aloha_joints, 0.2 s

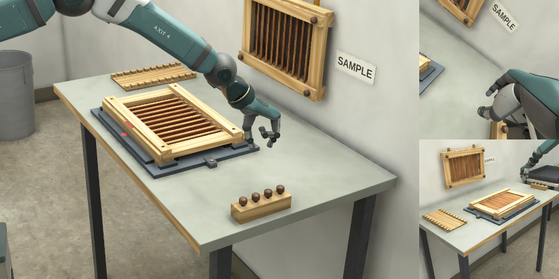R joints 91 62 66 15 0, 64 -733 92, 0 0 -100, -1 -100 0, 17, tips 15 24 124, 16 69 125, 6 44 74. Torso joints 748. Base. Camera -1131 -249 763, 85 -25 -46, -28 -96 1
[1.587, 1.079, 1.151, 0.266, -0.007, 0.18, 0.015, 0.024, 0.124, 0.016, 0.069, 0.125, 0.006, 0.044, 0.074, 0.748, 0.000, 0.000, 0.000]

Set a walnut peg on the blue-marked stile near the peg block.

[1.588, 1.081, 1.147, 0.267, -0.007, 0.18, 0.015, 0.025, 0.124, 0.016, 0.069, 0.125, 0.006, 0.044, 0.075, 0.748, 0.060, -0.003, -0.121]
